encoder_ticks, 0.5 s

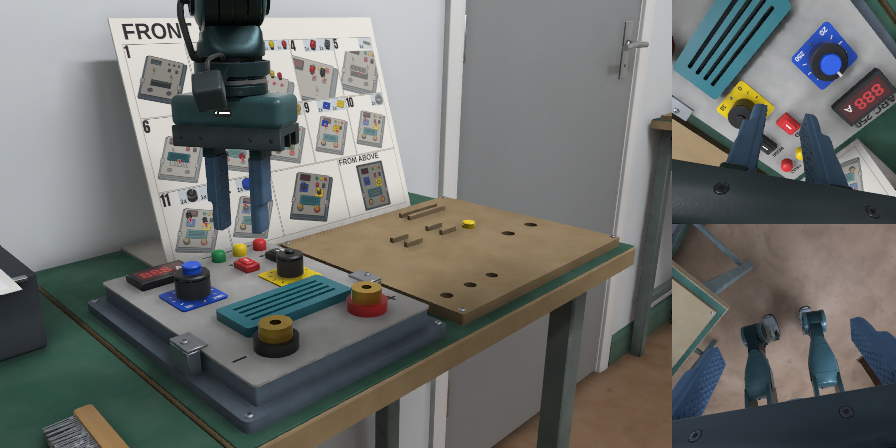R joints 113 26 -91 100 -68 95 -105, 412 -63 270, 0 0 -100, 0 -100 0, 110. L joints 40 110 -62 100 102 -68 -35, 273 588 87, 0 0 -100, 44 90 0, 30. Torso joints 368. Base. Camera -338 581 269, 94 -14 -30, -15 -99 -1
3335,2340,1010,3181,1275,3131,850,110,2503,3298,1338,3183,3212,1277,1653,30,368,0,0,2048

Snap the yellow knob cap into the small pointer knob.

3335,2340,1010,3180,1275,3131,849,110,2488,3151,1481,3290,3090,1160,1910,30,368,0,0,2048
